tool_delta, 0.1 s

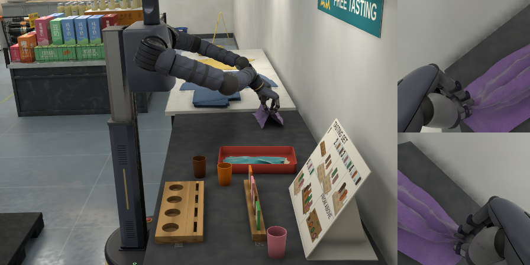R 315 706 2171, 2 100 2, 99 -2 14, 0, tips 15 37 124, 21 51 126, 4 47 117, -12 52 122, -28 54 109. L 306 707 2357, 1 100 -3, -100 1 5, 0, tips 13 -43 124, 22 -53 126, 5 -54 115, -12 -58 122, -28 -60 109. Base. Camera 785, -1 35 94, 100 4 0

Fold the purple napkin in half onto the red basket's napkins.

R499499486500500500500t501515495i499488495m501496497r500500500l500500500 L501501486499499502501t504482493i498512495m500506496r500500500l500499500 B500500500
